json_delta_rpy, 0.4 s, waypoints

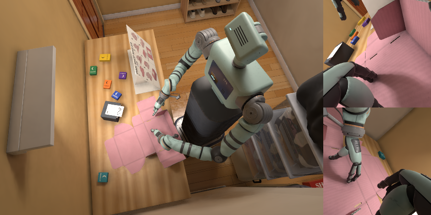R 386 -95 126, 15 1 -99, 91 40 15, 59, tips 13 -11 103, 13 85 105, 5 36 63. L 449 34 13, 2 -4 -100, -31 95 -5, 81, tips 13 10 103, 18 -88 105, 3 -90 106. Base. Camera 539 344 1300, -14 -35 -93, -90 43 -2

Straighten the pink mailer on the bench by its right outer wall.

{"right": {"position": {"x": 52.4, "y": -57.1, "z": -59.3}, "rotation": {"roll": -0.6, "pitch": 8.2, "yaw": 0.0}, "thumb": {"thumb_x": 0.1, "thumb_y": -0.2, "thumb_z": 0.1}, "index": {"index_x": -0.1, "index_y": 3.0, "index_z": -1.4}, "middle": {"middle_x": 0.2, "middle_y": -0.3, "middle_z": 0.7}}, "left": {"position": {"x": -0.1, "y": -0.1, "z": -13.2}, "rotation": {"roll": 2.1, "pitch": 1.3, "yaw": -0.1}, "thumb": {"thumb_x": 0.1, "thumb_y": 5.3, "thumb_z": -2.5}, "index": {"index_x": 0.1, "index_y": -0.8, "index_z": 0.0}, "middle": {"middle_x": -0.5, "middle_y": -3.5, "middle_z": 0.4}}, "base": {"forward": 0.2, "left": -0.1, "turn_left": 0.0}}
